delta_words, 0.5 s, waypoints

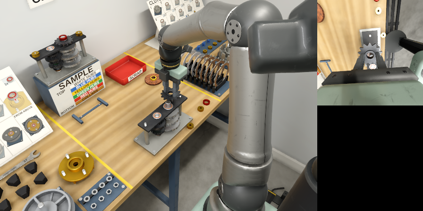R 24 637 730, 0 100 1, 75 0 -66, 33. Base. Camera 816, -2 70 72, 100 3 0

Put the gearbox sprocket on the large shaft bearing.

R left 11 down 8 near 19 tipaway 0 close 11
